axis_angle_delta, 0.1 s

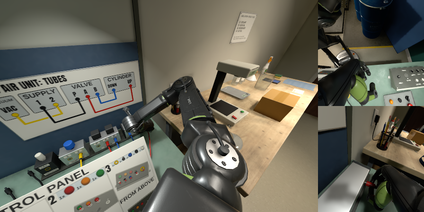R 409 -416 41, 32 -13 -94, -36 -93 1, 1, tips 16 35 105, 18 58 108, 7 45 62, -10 43 56, -22 42 51. L 399 299 352, 56 39 -73, 82 -14 56, 12, tips 18 -28 106, 17 -66 108, 7 -44 74, -10 -40 66, -21 -39 60. Base. Head -56 36. Camera 70 -73 575, 45 -67 -59, -83 -56 0

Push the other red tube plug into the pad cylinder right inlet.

right position: 0.7 -0.3 0.0; rotation: -0.33 -0.83 0.45 3.4; gripper: 0.0; thumb: 0.4 1.7 -0.9; index: 0.4 -1.9 -1.3; middle: 0.0 0.0 -0.1; ring: 0.0 0.0 0.0; little: 0.1 -0.1 0.1
left position: -0.1 0.0 0.0; gripper: 1.2; thumb: 0.0 0.0 0.0; index: 0.0 0.0 0.0; middle: 0.0 0.0 -0.1; ring: 0.0 -0.1 0.0; little: 0.0 0.0 0.0
base: 0.0 0.0 0.0
head: 0.1 0.0
